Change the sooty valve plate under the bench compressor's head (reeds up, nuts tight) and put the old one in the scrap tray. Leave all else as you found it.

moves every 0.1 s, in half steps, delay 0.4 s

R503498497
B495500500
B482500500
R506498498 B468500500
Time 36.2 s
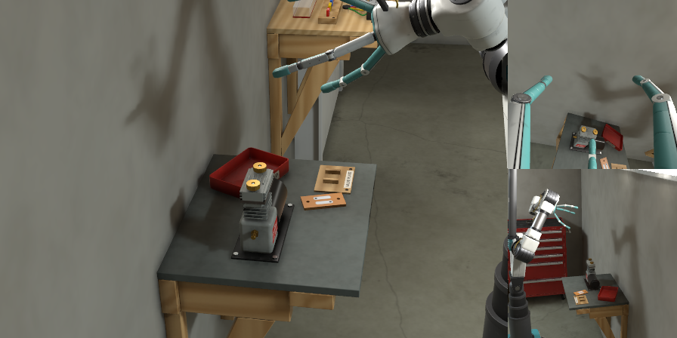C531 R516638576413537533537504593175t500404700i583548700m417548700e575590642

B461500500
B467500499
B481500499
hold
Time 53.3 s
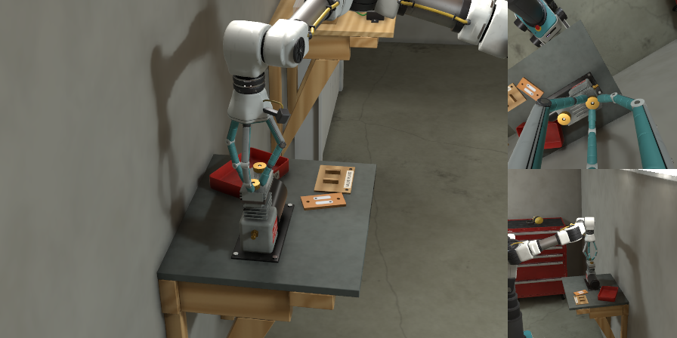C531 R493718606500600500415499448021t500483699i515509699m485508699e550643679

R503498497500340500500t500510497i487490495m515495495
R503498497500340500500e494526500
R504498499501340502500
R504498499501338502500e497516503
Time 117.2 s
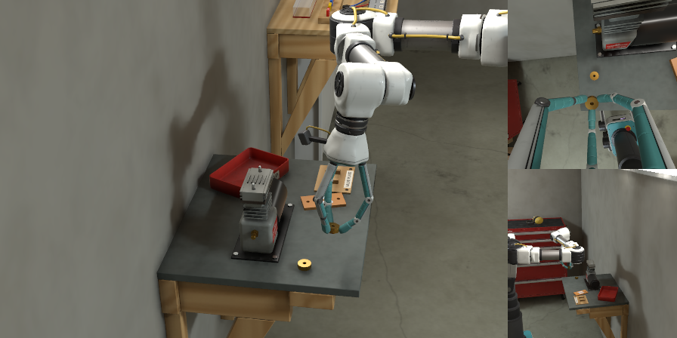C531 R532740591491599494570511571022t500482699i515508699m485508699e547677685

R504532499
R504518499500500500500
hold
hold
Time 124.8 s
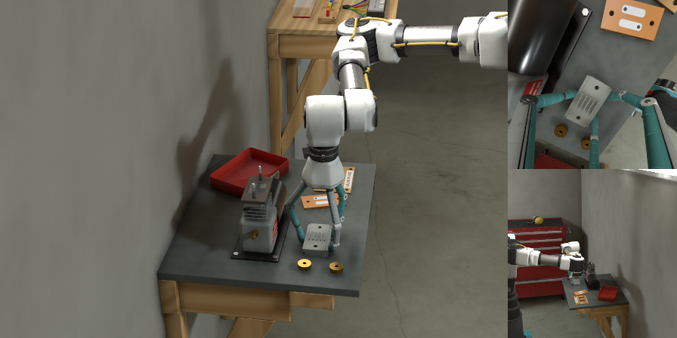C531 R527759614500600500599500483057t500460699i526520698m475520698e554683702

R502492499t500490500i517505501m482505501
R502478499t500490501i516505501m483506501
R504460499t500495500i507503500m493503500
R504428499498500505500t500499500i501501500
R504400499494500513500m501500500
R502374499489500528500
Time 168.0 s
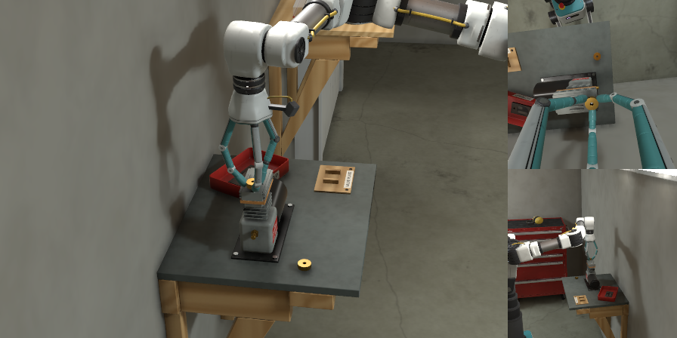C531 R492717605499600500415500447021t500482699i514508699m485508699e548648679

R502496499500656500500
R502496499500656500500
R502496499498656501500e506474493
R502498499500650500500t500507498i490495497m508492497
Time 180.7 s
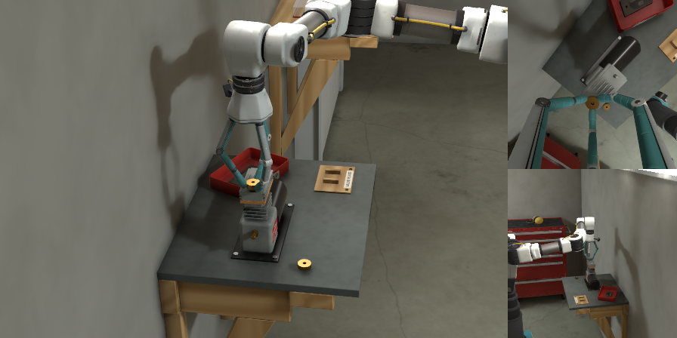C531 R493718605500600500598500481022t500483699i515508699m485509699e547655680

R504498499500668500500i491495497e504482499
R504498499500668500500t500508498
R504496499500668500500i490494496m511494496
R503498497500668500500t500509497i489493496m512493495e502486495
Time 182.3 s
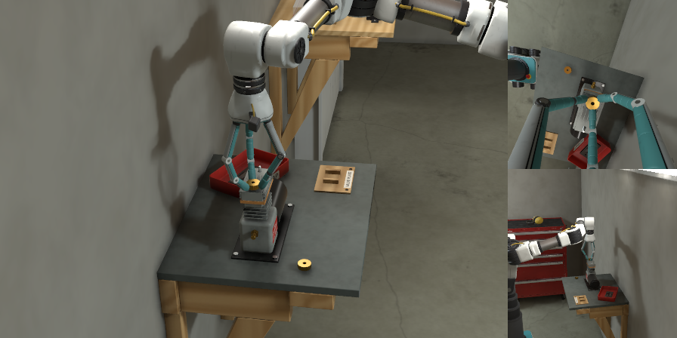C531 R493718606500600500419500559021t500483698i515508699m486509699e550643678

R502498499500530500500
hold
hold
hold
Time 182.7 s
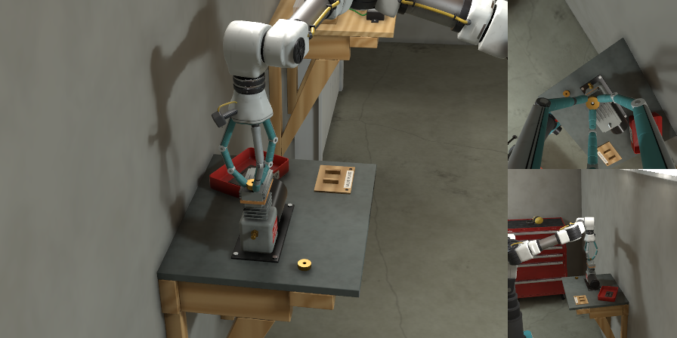C531 R493718606500600500485500599021t500483698i515508699m486509699e551640677

R502496499500496500500t500507498i491495497m509495497
R502494499500488500500t500502499i497498499m503498499
R501494497500468500500t500499500i501500500m499500500
R501494497501442502500t500499500i501501500m499501500
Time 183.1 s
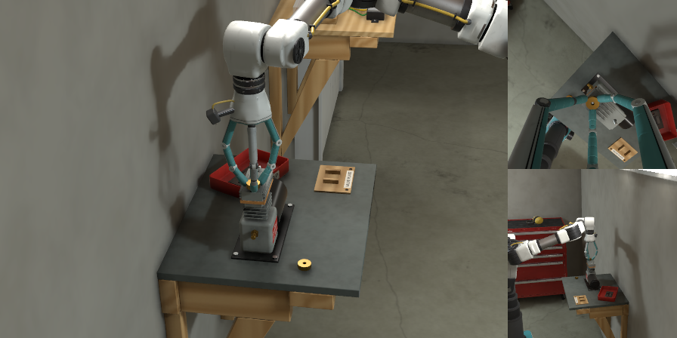C531 R493718606500600500493500600021t500483698i515508699m486509699e551639678

R501494497501406502500t500499500i502501500m499502500e492518501
R502496499501374502500t500498500i502501500m499502500
R502498499502354499500i502501500e493526505
R503500497502344499500m498501500
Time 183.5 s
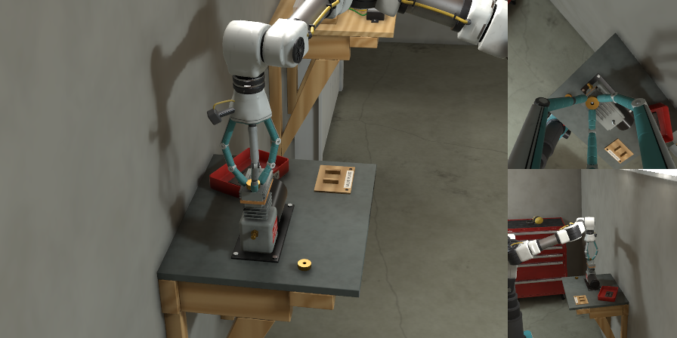C531 R493717606500600500480500598025t500482699i516509699m483509699e550640678

R503500497502340499500t500498500i501501500m498501500e494524500
R503498497500340500500i501501500
R504496499500338500500t500498501i501501501
R504498499500338500500m499500501e494524502
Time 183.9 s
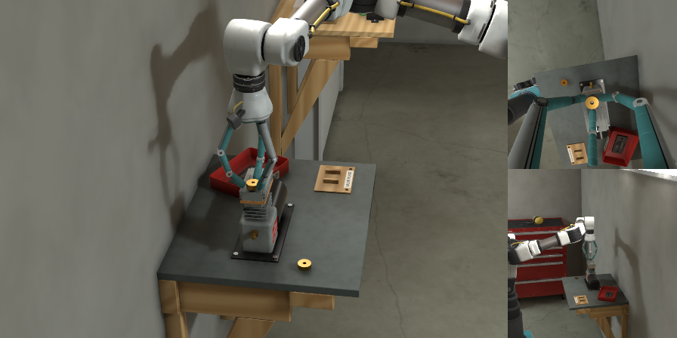C531 R493717606500600500421500561029t500480699i518510699m482511699e549644679

R502500499500338500500i501500500m499500500
R501498497501340502500
R504498499501340502500e494524500
R501498497501340502500
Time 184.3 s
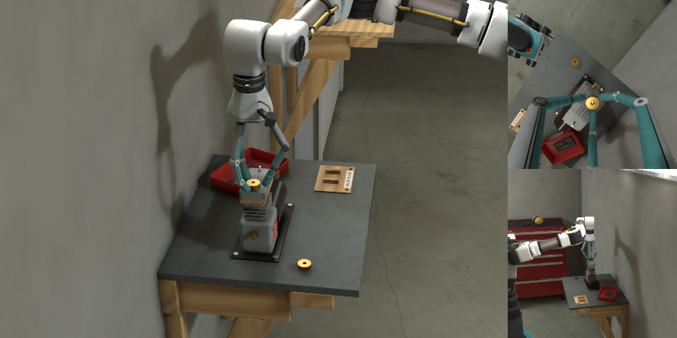C531 R493717606500600500402500480033t500477700i520512700m480512699e549648679

R501498497502338499500e497520497
R503498497502338499500
R504498499502338499500e497516497
R503498497501338502500
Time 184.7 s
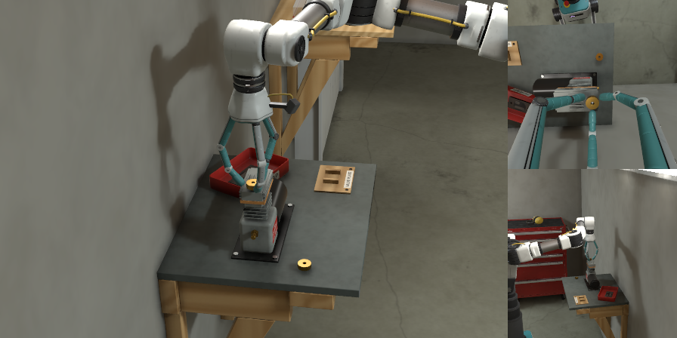C531 R493717606500600500451499413034t500477700i520511699m480512699e548651680

R502498499501338502500e499512503
R502498499500338500500
R502496499500340500500
R503498497500340500500e497516497
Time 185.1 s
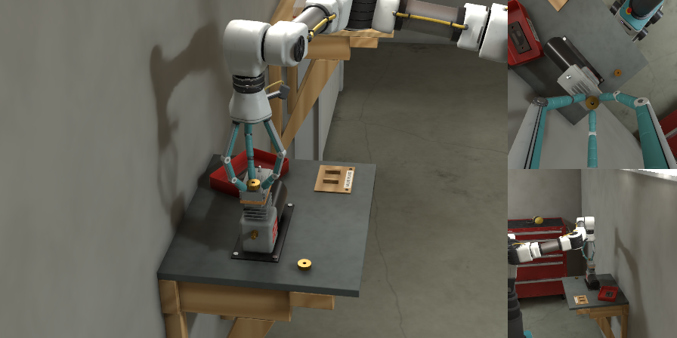C531 R493717606500600500534500406034t500477700i520511699m480512699e547653679

R501498497501340502500
R503498497501338502500
R503496497501338502500e497514497
R504498499500346500500
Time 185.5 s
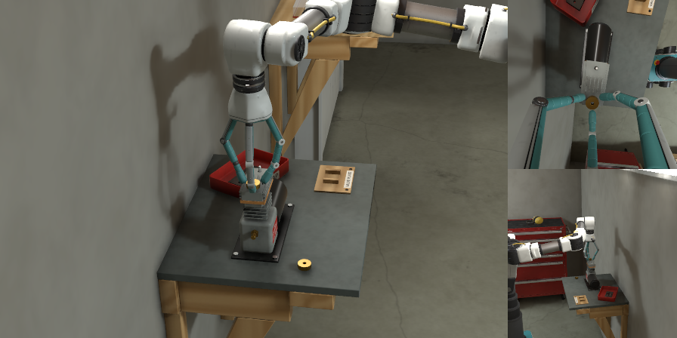C531 R493717606500600500594500465034t500477700i520511699m480512699e547656680

R502498499500386500500
hold
hold
hold
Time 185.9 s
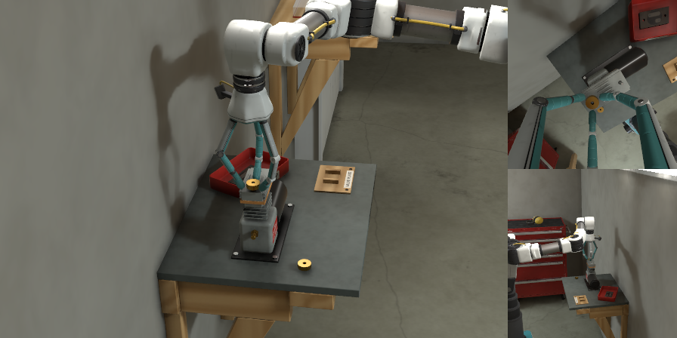C531 R493717606500600500588500548034t500477700i520511699m480512699e547658679

hold
hold
R501500497501502502500t500503500i498499500m502499500
R501500497501504502500t500505500i496498500m504498500
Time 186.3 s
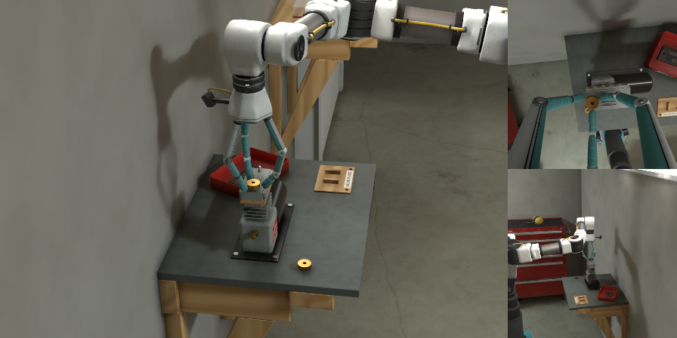C531 R493717606500600500571500571034t500477700i520511699m480512699e547658680

R503500497500508500500t500505500
R503500497500518500500t500503500i496498500m504498500
R504500499500558500500t500504499i496498499m503498499e499494498
R504500499500602500500t500508497i492496497m508495497
R502500499500640500500t500511496i487494495m512492495e503486501
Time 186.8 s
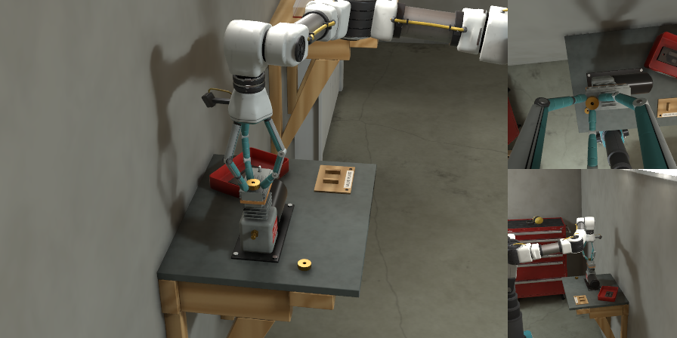C531 R492717606499600500572501570026t500481700i517509699m483510699e547659680

R502498499500658500500
R504498499500664500500
R503498497500666500500e500488496
R503498497500668500500t500507498i490497497m508493497
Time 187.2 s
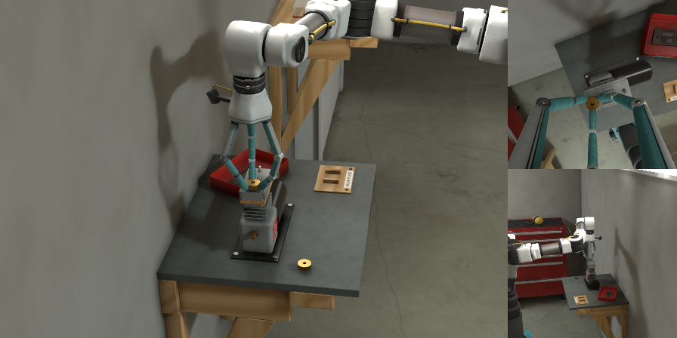C531 R492718606499600500594501534021t500483699i515507698m486509698e547657680

R503496497500668500500t500505499i492499498m506494498
R503498497500668500500e500488496
R501498497498668501500t500506498
R501498497498668501500e504480500
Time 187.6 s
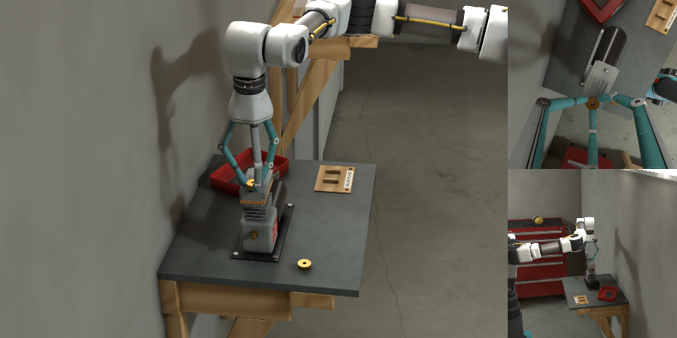C531 R492718606499600500586501450021t500484699i515507698m486509698e547655680

R501498497498668501500
R501498497500668500500t500507498i490498497m508494497
R501498497500668500500e503484497
R501498497500668500500t500508498i489497497m509493497
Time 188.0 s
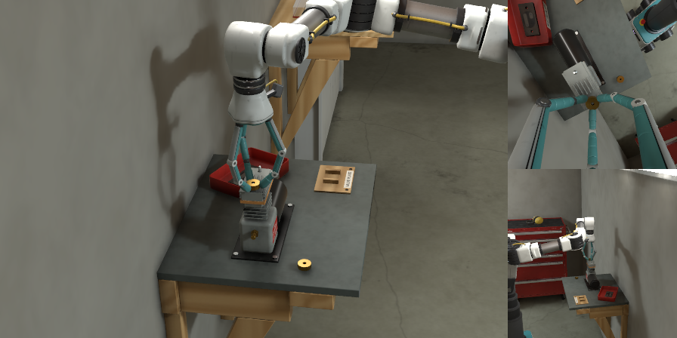C531 R493718606499600500515500401022t500483699i515508698m485509699e547653680

R501498497500668500500t500509497i488496496m510492496
R501498497498668501500i487496496e504482500
R502498499498668501500m511492496
R502496499498668501500i488497496e506474498
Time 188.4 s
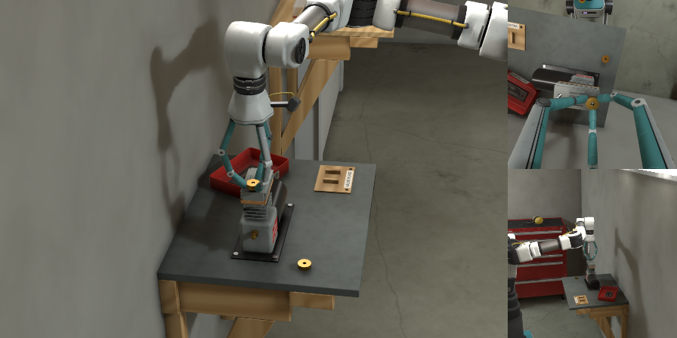C531 R493718606500600500432500427021t500483699i515508698m485509699e548650679

R502498499500670500500
R502498499500670500500
R502498499500668500500e504476494
R502498499500668500500
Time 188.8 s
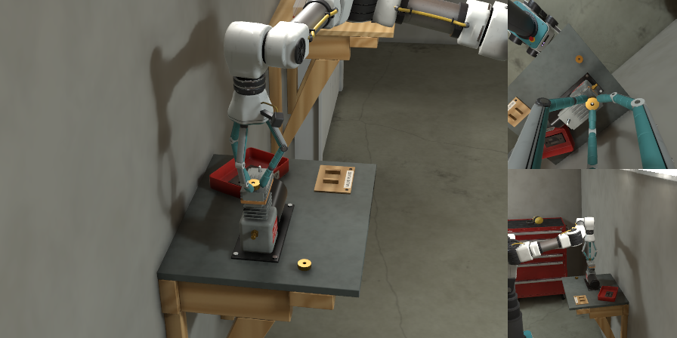C531 R493718605500600500400500507021t500484699i515508698m485509699e549647679

R502498499500660500500
R502496499500618500500e503482492
R502498499500570500500
hold
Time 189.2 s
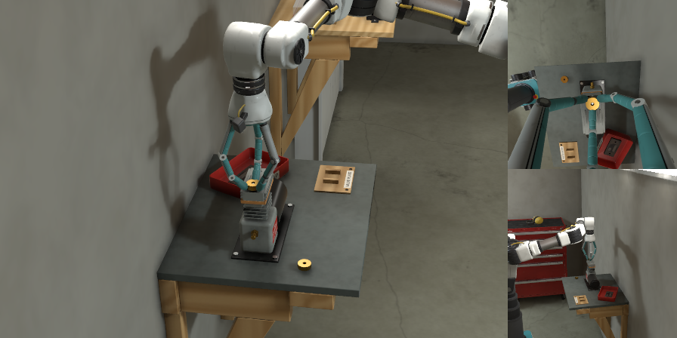C531 R493718605500600500444500583021t500484698i515508698m485509699e550643678

hold
hold
hold
R504494499500496500500t500506498i491498497m508494497
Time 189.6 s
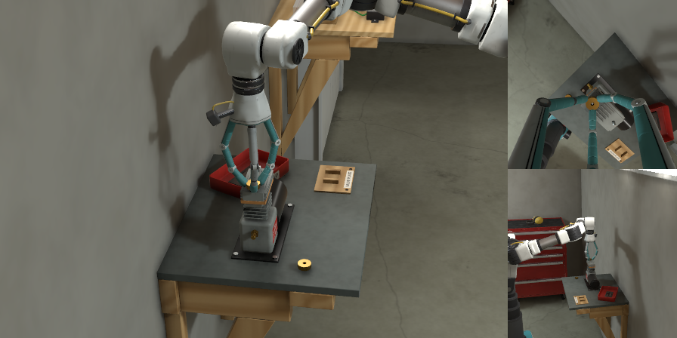C531 R492718605500600500491500600021t500484699i515508698m485509699e550640677

R504492499500488500500t500502499i497499499m503498499
R504492499500468500500t500499500i501500500m499500500
R504492499501442502500t500499500i501501500m499501500
R504494499501406502500t500499500i501501500m499501500e494514502
R504496499500374500500t500498500i502501500m498502500
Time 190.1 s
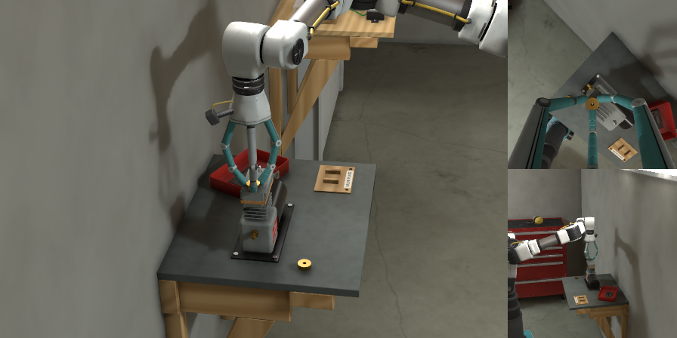C531 R492718605500600500492500600021t500483699i515508698m485509699e550640677

R502498499500354500500
R501498497500344500500t500498500e493528505
R501498497500340500500t500498500i502501500m498500500
R503498497500340500500i502502501
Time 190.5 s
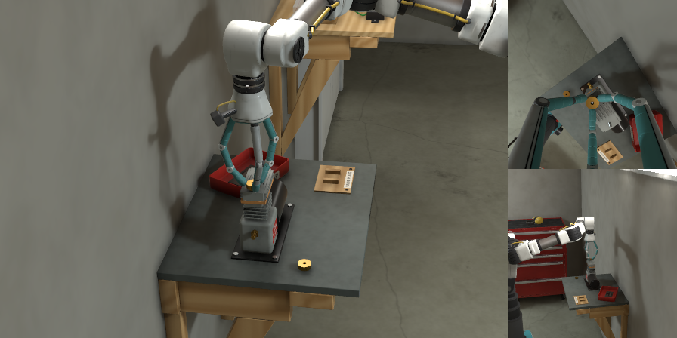C531 R493717606500600500460500592026t500481699i517509698m483510699e550642678

R503500497500338500500t500498501m499500501e494524500
R501500497500338500500
R502498499501338502500m499501500
R504496499501340502500
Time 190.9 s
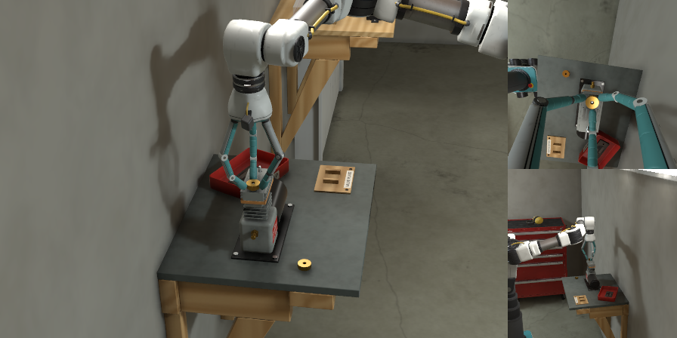C531 R493717606500600500406500533031t500478699i519510699m481511699e549646679

R504496499503340501500e496520500
R501498497503340501500
R501498497502338499500e497518497
R501498497502338499500
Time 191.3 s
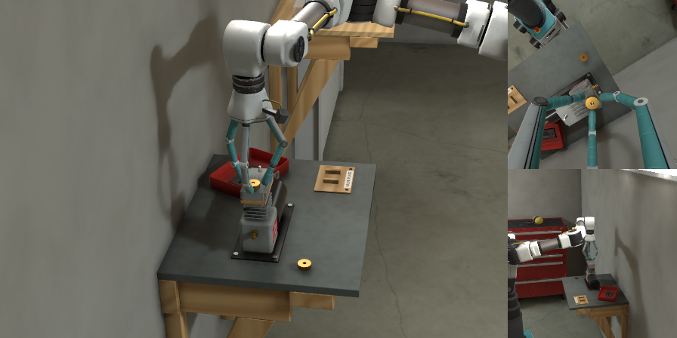C531 R493717606500600500413500450034t500476700i520512699m480512699e548650680

R504498499500338500500e496518500
R504498499500338500500
R504498499500338500500e498514501
R501498497500338500500
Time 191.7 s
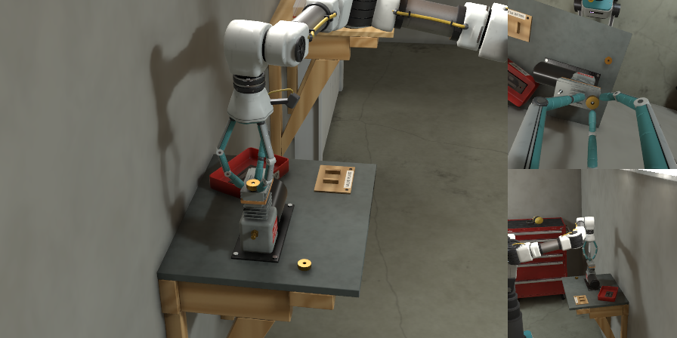C531 R493717606500600500481500402034t500476700i520512699m479512699e547653679

R501498497501340502500
R503500497501340502500e497514497
R502500499501340502500
R502496499501338502500
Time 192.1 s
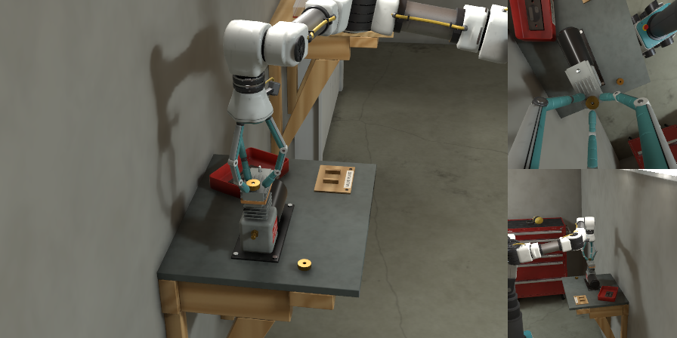C531 R493717606500600500562500422034t500476700i520512699m479512699e547655680

R504496499500338500500e497510497
R503498497500346500500
R503498497502386499500
hold
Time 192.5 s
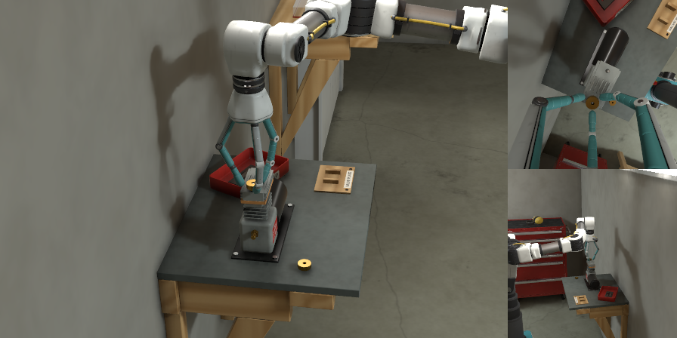C531 R493717606500600500600500496034t500476700i520512699m479512699e547657680

R502498499501472502500
hold
hold
hold
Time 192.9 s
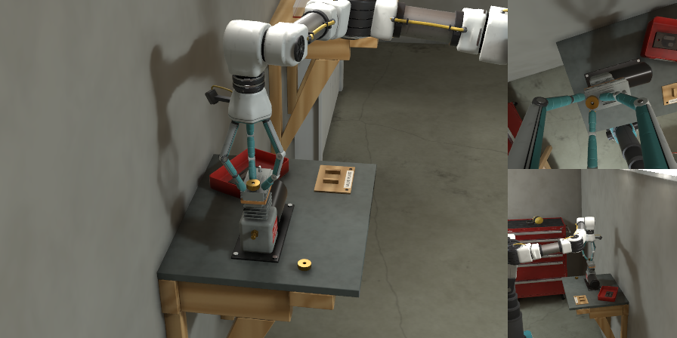C531 R493717606500600500575500566034t500476700i520512699m479512699e546658679

R503498497500502500500t500504500i498499500m502499500
R503500497500506500500t500506500i496498500m504498500
R503500497500508500500t500506500i496498500
R503502497500518500500i496498500m504498500
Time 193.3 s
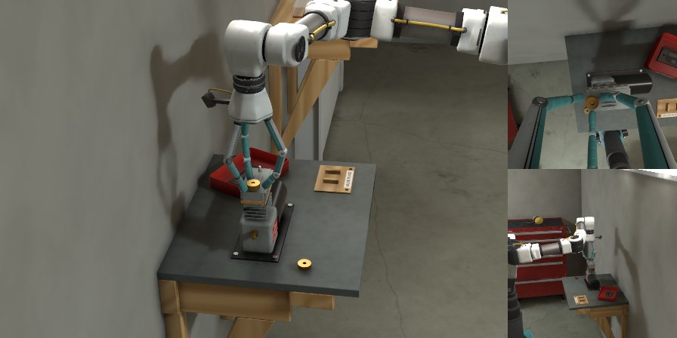C531 R492717606499600500570500571034t500476700i520512699m479512699e547658680

R503500497500556500500t500503499i498499499m502499499e502494499
R504500499500602500500t500506498i493496498m506496498
R502498499500640500500t500507498i492495497m506496498
R502498499500658500500t500507498i491495497m506495498e502490499
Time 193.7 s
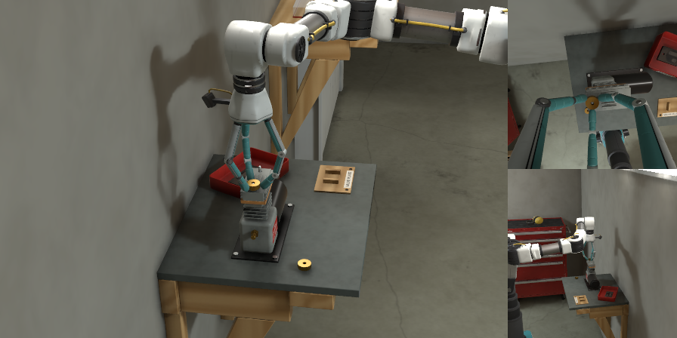C531 R493718606499600500572500569025t500482700i517510700m483510699e546659680

R502498499500666500500t500508497i491496497
R502498499500668500500
R502498499500668500500t500507498m506495498e502488499
R504498499500668500500
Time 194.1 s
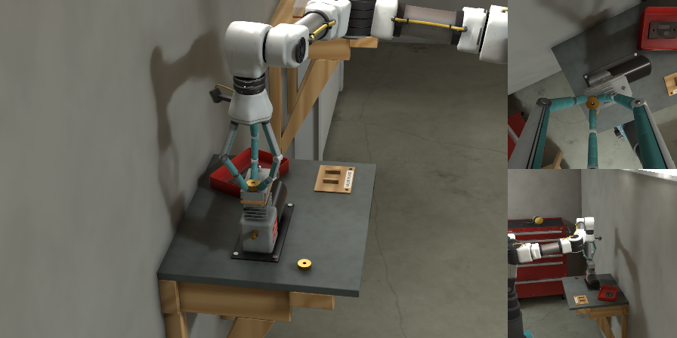C531 R493718605499600500597501524022t500483699i516509699m486509699e547657680

R503498497500668500500
R503498497500668500500e500488496
R503498497500668500500
R503498497498668501500m506494498e502484499
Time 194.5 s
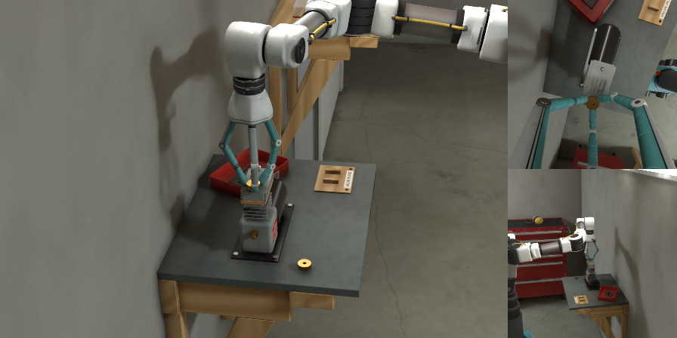C531 R492718606500600500580500440022t500484699i515509699m485510699e547655680

R503498497498668501500
R504498499498668501500i491495497e504478500
R502498499500668500500i492495498m505494498
R502498499500668500500
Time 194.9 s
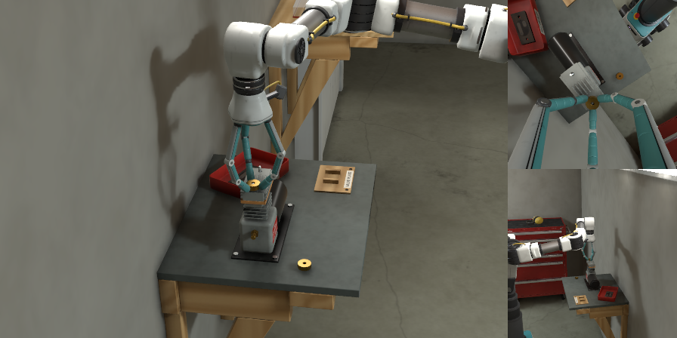C531 R493718606500600500503500400022t500483699i515509699m485509699e547653679

R501498497500668500500e502486495
R501498497500668500500
R501498497498668501500e506476498
R503498497498668501500
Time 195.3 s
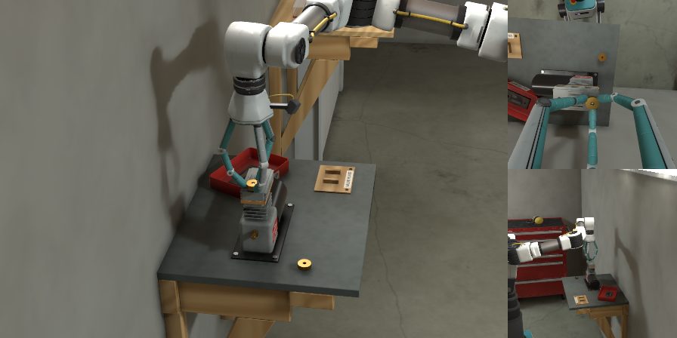C531 R493718606500600500424500435022t500483699i515509699m485509699e548650679

R504498499500668500500
R503498497500668500500i490498497m505492498e505478496
R501498497500670500500t500509497i487499496m507492497
R500498500500662500500t500509497i485500495m509491496
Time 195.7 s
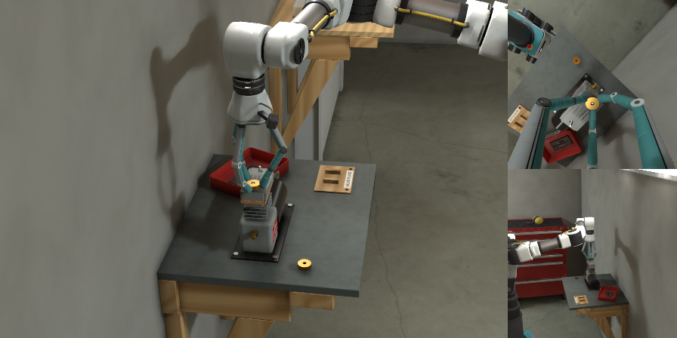C531 R493718606500600500402500519022t500483699i515508699m486510699e549646679

R503496501500620500500t500507498i488504497m506489497e504480494
R503498501500570500500t500508497i486503496m509488495
Ri486502496m511489495
Ri486501496
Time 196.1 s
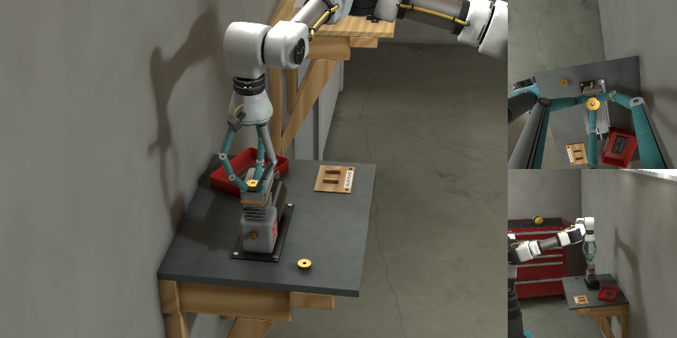C531 R493718605500600500453500588020t500485699i516504699m486511699e550643678

hold
Ri486502496
R504496500t500506498i490500497m508492496
R504494500500496500500t500502499i496500499m503497499
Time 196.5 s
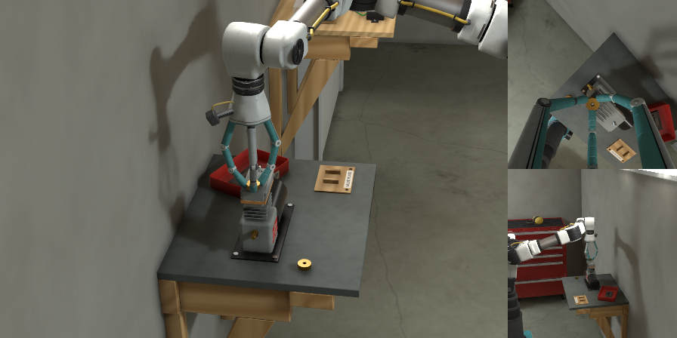C531 R492718605500600500492500600020t500485698i515506698m484509699e550641678

R504492500500488500500t500499500i501500500m499500500
R504490500500466500500t500499500i501501500m499501500
R504492499501440502500t500499500i501502500m498501500
R504494499501402502500t500498500i501502500m498501500
R504498499500370500500t500498500i502501500m498501500e493526503
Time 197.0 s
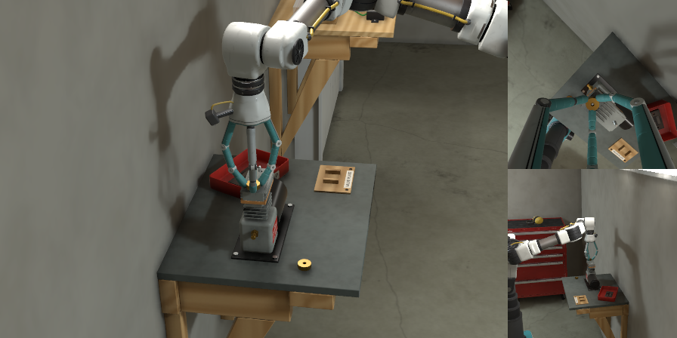C531 R492718605500600500492500600022t500484698i515506699m484509699e550641678

R502498499502348499500
R501498497502338499500t500498500i502502500e493526498
R503498497500334500500
R503498497500342500500t500498500i501502500m499501500e494524500
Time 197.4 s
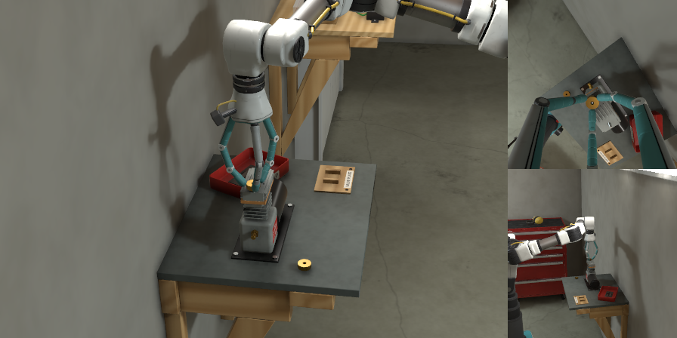C531 R493717606500600500460500592027t500481699i517508699m482510699e550643679

R504498499500382500500i501502501
Rt500499501m499501501
R501498497500470500500
hold
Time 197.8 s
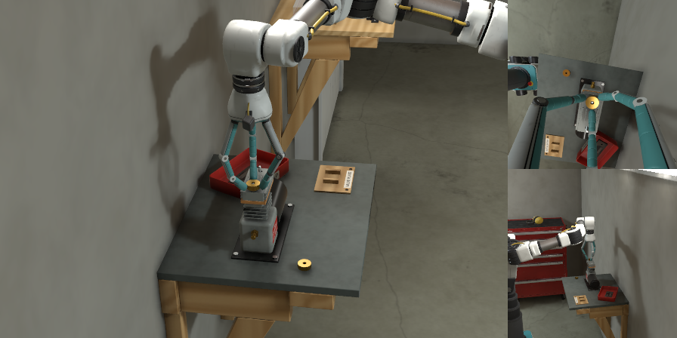C531 R493717606500600500405500530031t500478699i520510699m481511699e549647679

hold
hold
R504500499501504502500t500503500i497499500m503498500
R504502499501506502500t500506500i495497500m505497500
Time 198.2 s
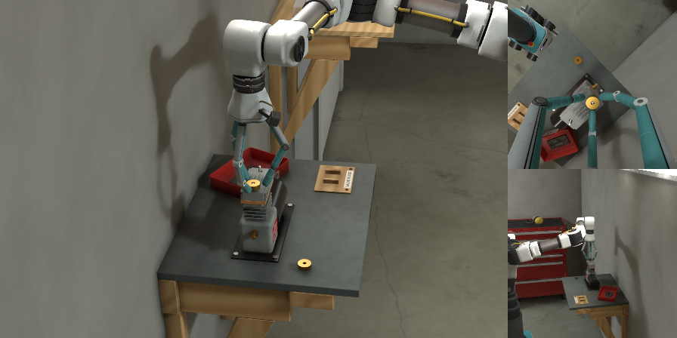C531 R493717606500600500401500490034t500477700i521511700m479512700e548648679

R502502499500508500500i495497500m505497500
R502502499500516500500t500504499i495497499m505497499
R501502497500550500500t500507498i491495497m509495497
R501502497500590500500e503488497
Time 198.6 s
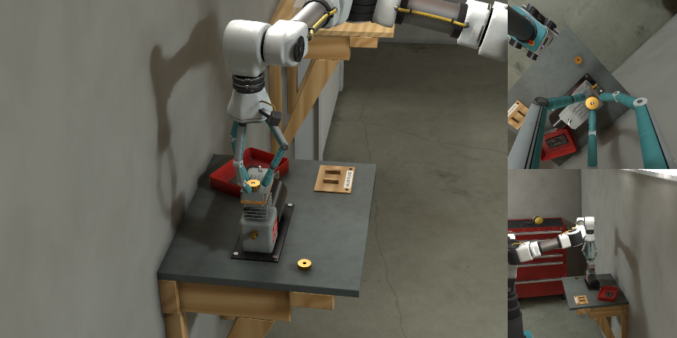C531 R493717606500600500400500490028t500480700i518510700m482510700e548648679

R501500497500622500500t500506498i491497497m507495497
R501498497500638500500
R503500497500642500500i491499497m505494498
R502498499500644500500t500506498i490499497m506492497
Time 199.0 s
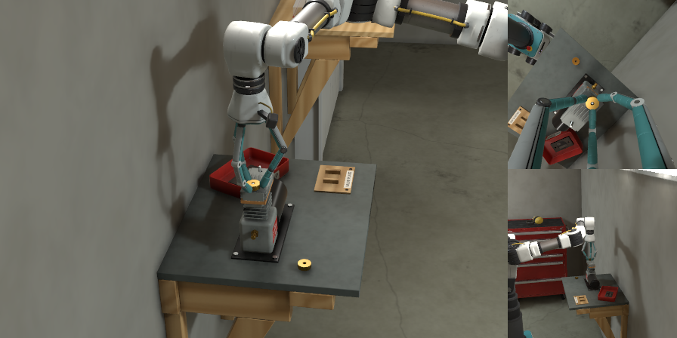C531 R493718606500600500401500511022t500483699i516507699m486509699e548648679

R504498499500646500500t500507498i489499497m506491497e504476494
R503498497500640500500t500508498i489498497m505489497
R501498497500604500500t500509497i487497496m506487497
Rt500510497i486497496m506485496
